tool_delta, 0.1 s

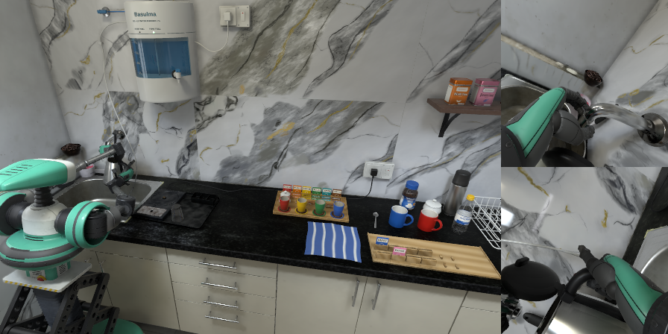R -839 866 1775, -48 -19 86, 86 10 50, 0, tips 65 96 80, 22 37 61, 5 39 54, -12 39 54, -29 46 65. L -922 753 1780, -18 43 89, 98 0 20, 31, tips 16 -26 125, 24 -73 126, 6 -71 126, -10 -40 66, -21 -39 60. Base. Camera 1010, 0 45 89, 100 1 0

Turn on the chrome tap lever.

R502499500500500501500t498501500i501503498m500503499r500502497l500500500 L500500499500500500481t502476491i499515496m499516494r500500497l500500498 B500500500
